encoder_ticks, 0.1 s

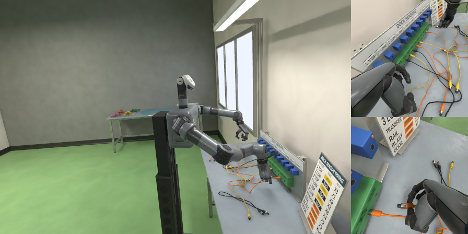R joints 56 33 -74 89 55 -76 166, 593 -20 91, 19 58 -79, -1 -81 -59, 0, tips 15 34 107, 25 56 109, 6 45 63, -14 43 56. L joints -15 82 5 106 99 -66 -8, 424 452 195, -38 -16 -91, -89 34 30, 12, tips 17 -27 108, 26 -66 108, 6 -44 75, -13 -40 66. Torso joints 811. Base. Camera 409 -1435 849, -27 94 -22, 96 26 -9
2680,2425,1204,3059,2675,1184,3936,0,15,34,107,25,56,109,6,45,63,-14,43,56,1879,2986,2103,3252,3176,1296,1961,12,17,-27,108,26,-66,108,6,-44,75,-13,-40,66,811,0,0,2048

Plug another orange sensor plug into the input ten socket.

2700,2344,1199,2917,2681,1192,3942,0,19,46,101,24,44,101,6,45,64,-13,43,56,1875,2987,2107,3254,3177,1295,1962,12,17,-27,108,26,-66,108,6,-44,75,-13,-40,67,811,0,0,2048
